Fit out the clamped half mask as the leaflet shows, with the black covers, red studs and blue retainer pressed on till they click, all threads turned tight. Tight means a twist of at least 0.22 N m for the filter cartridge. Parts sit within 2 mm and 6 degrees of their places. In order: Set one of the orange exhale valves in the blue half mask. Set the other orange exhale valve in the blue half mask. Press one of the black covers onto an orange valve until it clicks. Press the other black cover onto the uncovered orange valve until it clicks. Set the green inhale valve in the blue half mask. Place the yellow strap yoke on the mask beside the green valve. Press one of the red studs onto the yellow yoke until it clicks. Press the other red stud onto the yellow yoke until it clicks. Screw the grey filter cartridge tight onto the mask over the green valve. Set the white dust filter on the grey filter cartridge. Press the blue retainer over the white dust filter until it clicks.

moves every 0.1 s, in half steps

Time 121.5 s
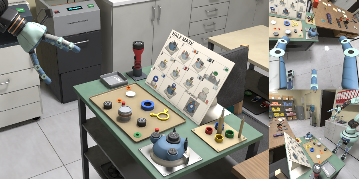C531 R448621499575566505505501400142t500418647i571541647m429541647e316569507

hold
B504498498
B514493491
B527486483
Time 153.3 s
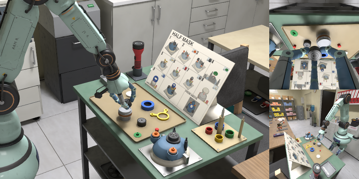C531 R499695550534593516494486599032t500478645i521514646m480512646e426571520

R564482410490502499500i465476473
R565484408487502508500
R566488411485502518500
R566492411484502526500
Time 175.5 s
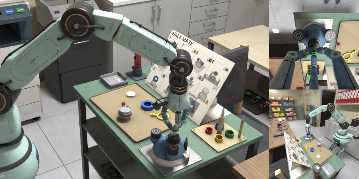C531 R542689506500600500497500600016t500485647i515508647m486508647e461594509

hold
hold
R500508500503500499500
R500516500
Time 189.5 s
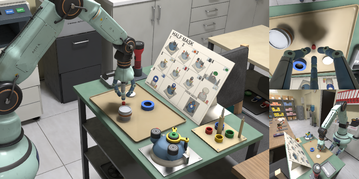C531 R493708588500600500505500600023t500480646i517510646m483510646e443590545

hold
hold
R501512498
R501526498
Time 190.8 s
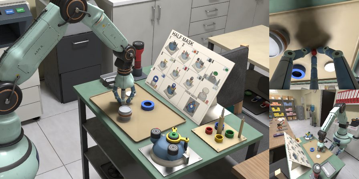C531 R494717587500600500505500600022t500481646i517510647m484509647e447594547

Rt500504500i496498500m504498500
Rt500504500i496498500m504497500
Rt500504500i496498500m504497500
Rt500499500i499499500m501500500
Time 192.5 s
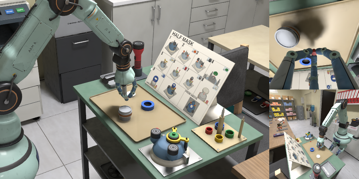C531 R498705581513599510509489599011t500486646i512507646m489506646e440583537

R547460428516514472500
R552464421514516473500
R555470418510518478500
R558472415506520483500
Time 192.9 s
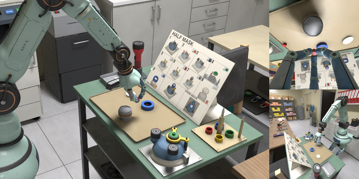C531 R510697564533593518517476596011t500486646i512507646m489506646e435577527

R558476415503520491500
R560478415499522496500
R560480415499522497500
R560484415498522499500
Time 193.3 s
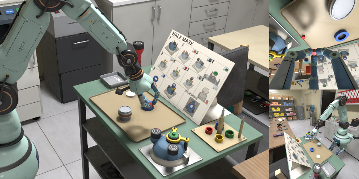C531 R521693548539591514529473592011t500486646i512507646m489506646e437576521

R561484413499520504500
R563486414497520508500
R563488414496520516500
R563490414496518524500
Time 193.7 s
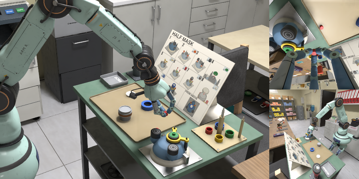C531 R536689527535594507546477586011t500486646i512507646m489506646e445580516

R561494418494516530500
R557498423495514532500i488491493
R553500430497512531500
R547504440498510529500
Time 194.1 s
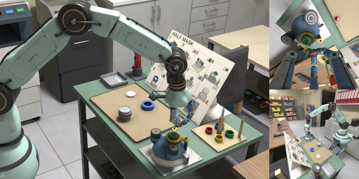C531 R548688510512599501558492581011t500486646i512506646m489506646e460593510

R533510456499506521500
R521514471499504515500
R511510487
hold
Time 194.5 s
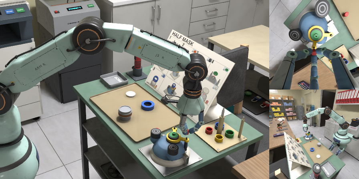C531 R553690503500600501562500579011t500486646i512506646m489506646e470604506

hold
hold
R500506500499500502500
R502514501501500503500
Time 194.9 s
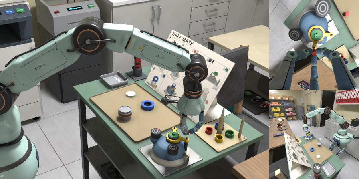C531 R553690503500600500562500579011t500486646i512506646m489506646e470605507

R502516501
R500514500
R500514500
R500516500
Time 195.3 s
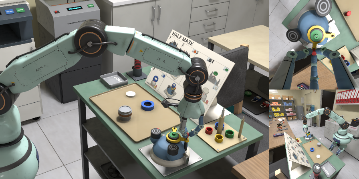C531 R553694503499600501562500579011t500486646i512506646m489506646e471606506

R500514500
R500508500
R500504500
hold
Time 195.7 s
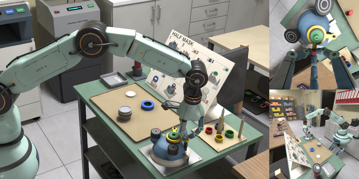C531 R553696503499600501562500579011t500486646i512506646m489506646e471607506

hold
R500506500t500517491i479487485m520487486
R500510500t500526483i468481472m530481473
R500514500t500528481i466480469m532480471
R500518500m532481471
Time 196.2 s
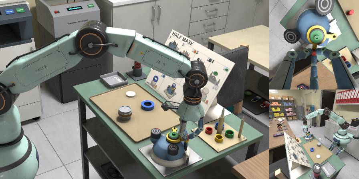C531 R553697503499600501562500579009t500487645i511506645m490505645e472607506

R500520500i467480470m532481472
R500524500
Ri467481470m533481470
hold
R499522502
hold
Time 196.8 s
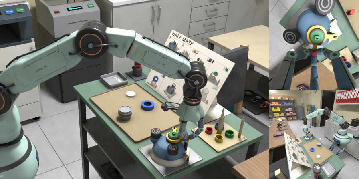C531 R553697503500600501562499579009t500487645i511507645m490506645e472607506

hold
R500506500
R500490500
R499490502
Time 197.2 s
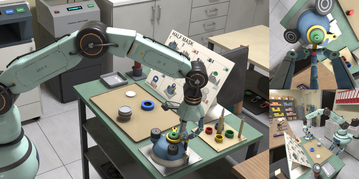C531 R553697503499600501561500579009t500487645i511507645m490506645e471607506

hold
hold
Rt500515492i481489487m519489487
Rt500499500i499500500m501500500
R500492500t500498500i502501500m498501500
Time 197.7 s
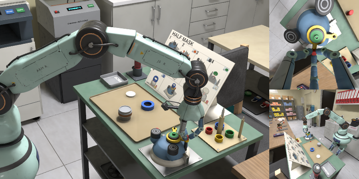C531 R553696503499600501562500579012t500485646i512507646m488506646e471607506

Rt500497500i503502500m498501500
Rm499501499
hold
Rt500499500i502501500m497502500
Rt500498501i502501501m496502501
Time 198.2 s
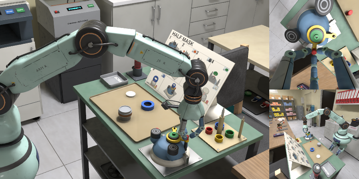C531 R553695503499600501562500579018t500483645i515509646m486508645e471607506

Rt500498501i502501501m496502501
Rt500498501i502501501
hold
Ri501500500
Rt500499500
R500490500t500502499i497498499m502499499
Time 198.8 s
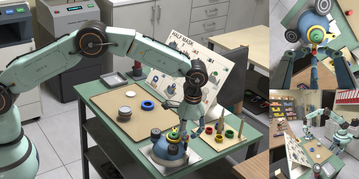C531 R553695503499600501562500579023t500481647i517510647m483509646e471607506

R500474500t500506498i493496497m507497497
R495464507501498492500t500502499i498499499m502499499
R485464518500498477500t500503499i496497498m504498498
R476472532499496466500t500497501i503502502m497501502
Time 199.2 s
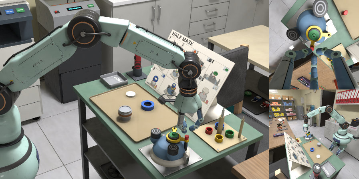C531 R552688506511599501560493580014t500484645i512507645m487507644e466599508

R467482544501494462500
R459498555502490465500
R450510567503488469500t500499501m499501501
R445522578501484479500i501500500
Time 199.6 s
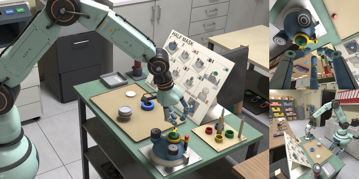C531 R543689519535594504550478584020t500481646i515509647m484509646e450584513

R444534584501482492500
R450544580499484508500
R459550568496486524500
R468550552492488533500
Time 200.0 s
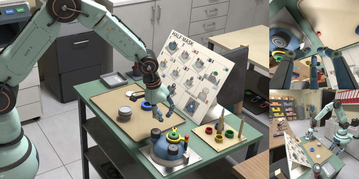C531 R532698535526597506542484590021t500481647i516509647m484509647e448583519

R480548538492490535500
R489546526492492535500
R495542513494496530500
R498530506495498520500
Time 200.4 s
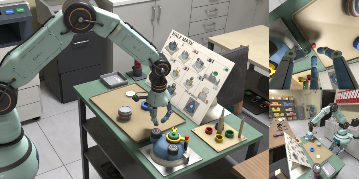C531 R529707539504600501539498592021t500481647i516509647m484509647e458594524

hold
R498502499
hold
R500500500
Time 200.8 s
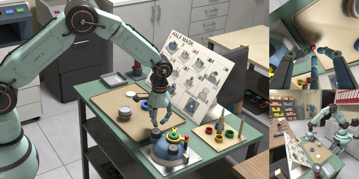C531 R529709539500600500539500592021t500481647i516509647m484509647e460596524

R501504503497500501500
R499512504493500502500
R499518502493500502500
R499522502
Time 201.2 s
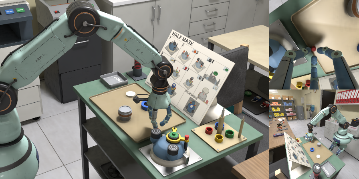C531 R529711540499600496539504592021t500481647i516509647m484509647e461597526

R500522500
R500522500
R500516500
R500514500
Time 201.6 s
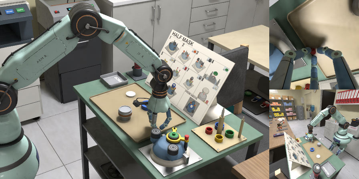C531 R529716540499600496539504592021t500481647i516509647m484509647e463600526

R500510500
hold
R499504502
Rt500505500i496498500m504497500
hold
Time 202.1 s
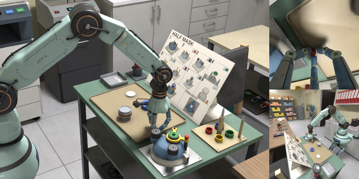C531 R529716540499600496539504592017t500484647i514508647m486508647e463600526

R500504500500500500500t500505500i496498500m505497500
Rt500500499i496497500m501500500
Ri496497500
Rt500504499i497498499m505497498
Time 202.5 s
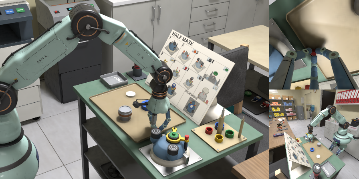C531 R529716540499600496539504592014t500484646i511506647m487508647e463600526

Rt500508497i493497495m510494495
Rt500510497i491495494m512492494
Rt500509496
hold
hold
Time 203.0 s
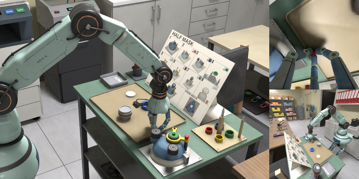C531 R529716540499600496539504592011t500486647i511506646m488507647e463600526

R500488500
R500472500501496498500
R502454494502480488500
R505442487504464478500
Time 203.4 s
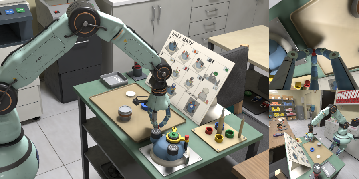C531 R529711539503600497533502594011t500486647i511506646m488507647e460596525

R510438478504450478500
R516442472500442483500
R523450466493438489500t500510495i490494494m512491492
R528454463491436495500t500511495i488494493m514490491
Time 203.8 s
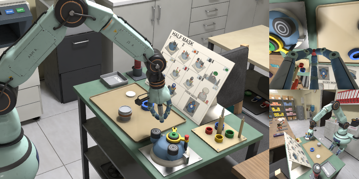C531 R533699534517599501492500600011t500486647i511506646m488507647e453587521

R530460458489436500500i488493493
R531464454489438507500
R534470453490442516500m514490491
R534478453493450521500
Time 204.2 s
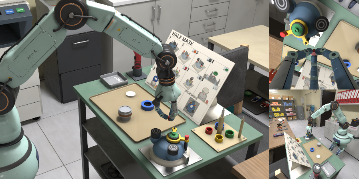C531 R539691524511599501449504586011t500486647i510506646m488507647e456589516

R529492461495464520500
R520502473497478514500
R511504487497490508500t500510495i490495494m512491493
Rt500508496i492496496m510492494
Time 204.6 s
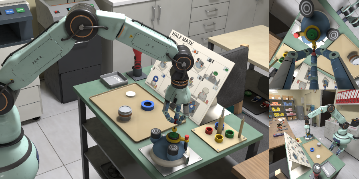C531 R544690518500600500433500574011t500486647i510506646m488507647e463596514

R499500502500500500500
hold
hold
R498504499496500492500
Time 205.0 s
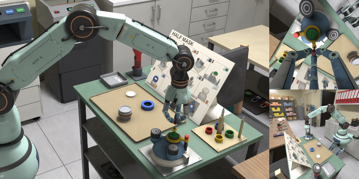C531 R544690518500600500433500574011t500486647i510506646m488507647e463596514

R496506501493500485500
R492506504492500482500
R494508504493500483500
R497512501
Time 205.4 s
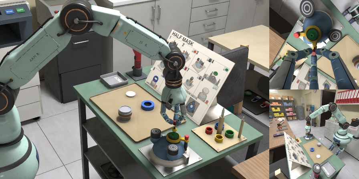C531 R543691519512599495434512574011t500486647i510506646m488507647e458591516

R498514499
R498516499498500499500
R500514500
R500512500
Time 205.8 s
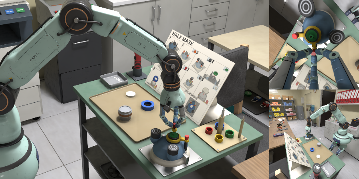C531 R543694518513599494434513574011t500486647i510506646m488507647e458592516

R500508500
R500504500i493495496
hold
hold
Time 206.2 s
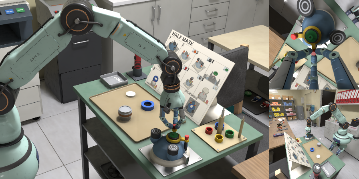C531 R543696518513599494434513574011t500486647i511506646m488506647e459592516

Rt500507497i495497497m508494496
Rt500502499i498499499m503498499
Rt500499500i501501500m499501500
Rt500497500i503502500m497501500
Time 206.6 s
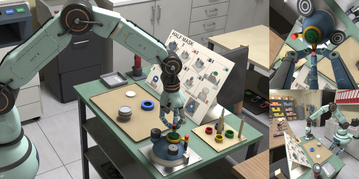C531 R543696518513599494434513574013t500485647i511506646m487507647e459592516

Rt500495500i504503500m496502500
Rt500495499i505503500m495503499
Rt500497499m497502499
hold
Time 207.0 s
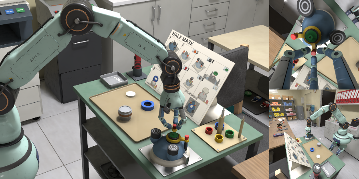C531 R543696518513599494434513574023t500479646i516509646m482510647e459592516

R502500501502500501500t500501500
R502500501504500508500
R504500499505500515500m501500500
R505502498508500518500
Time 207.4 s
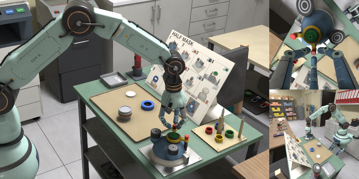C531 R543696519508600496433508574024t500480646i517510646m482510646e461594515

R504502499509500516500
R503502499505500510500
hold
hold
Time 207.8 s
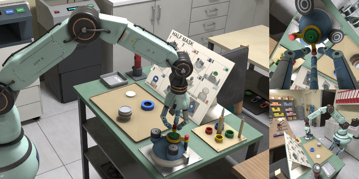C531 R543696518500600500433500574023t500480646i517510646m483510646e464598514

Rt500504500i496498500m504498500
hold
Rt500504500m504498500
Rt500504500i496498500m504498500
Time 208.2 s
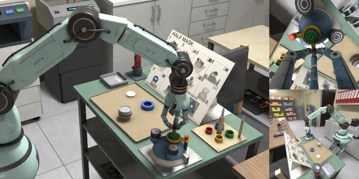C531 R543696518500600500433500574015t500484646i513508646m487508646e464598514

Rt500504500i496498500m504498500
Rt500499500i498499500m500499500
Rt500503498i495497497m505497497
Rt500508496i491494494m510494494
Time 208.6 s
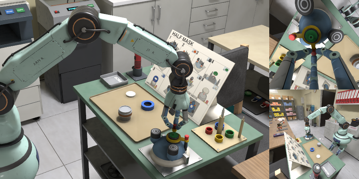C531 R543696518500600500433500574013t500485646i512507646m488507646e464598514

Rt500512495i487492492m514493492
Rt500511495i488493493
hold
hold
R500504500t500517490i480488486m521487485
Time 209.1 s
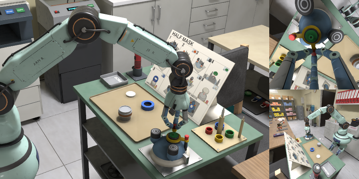C531 R543696518500600500433500574011t500486646i511507646m489507646e464598514

R500510500t500526483i469482474m532481473
R500512500t500528481i467481471m533480470
R500516500i468481471
R500520500
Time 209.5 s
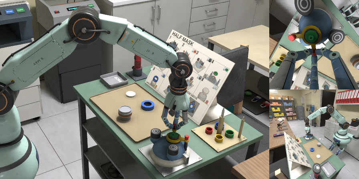C531 R543697518500600500433500574009t500488645i510506645m489507645e465598514

R500524500
Rm533480470
hold
hold
R501504503
